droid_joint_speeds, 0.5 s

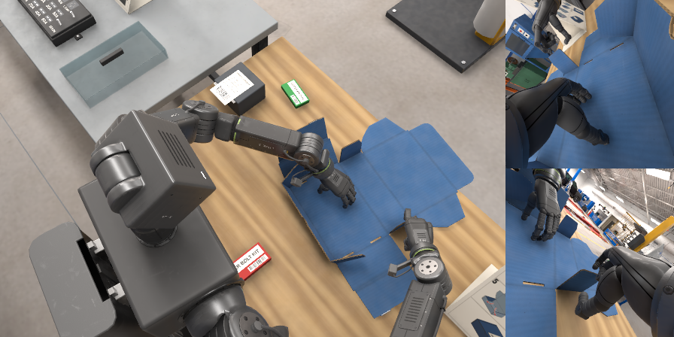R joints 44 42 -63 74 111 -31 -63, 578 -150 874, 20 29 -93, 50 79 36, 30, tips 13 10 91, 13 69 91, 5 37 63, -8 33 55, -18 33 50. L joints 36 27 -60 85 -124 48 160, 492 36 814, 1 -1 -100, -47 88 -1, 68, tips 12 2 105, 18 -78 105, 3 -78 105, -10 -80 102, -23 -81 89. Torso joints 802. Base. Camera 84 -303 2034, 19 40 -90, 86 -51 -4

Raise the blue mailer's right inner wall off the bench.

[-0.31, 0.36, 0.18, 0.06, 0.38, -0.32, -0.61, 0.63, 0.000, 0.000, 0.000, 0.000, 0.000, 0.000, 0.000, 0.000, 0.000, 0.000, 0.000, 0.000, 0.000, 0.000, 0.000, 0.00, 0.00, 0.00, 0.01, 0.00, 0.01, 0.01, 0.34, 0.001, 0.003, 0.000, 0.000, -0.003, 0.001, 0.000, 0.000, 0.000, 0.000, 0.000, 0.000, 0.000, 0.000, 0.000, -0.003, 0.000, 0.000, 0.000]
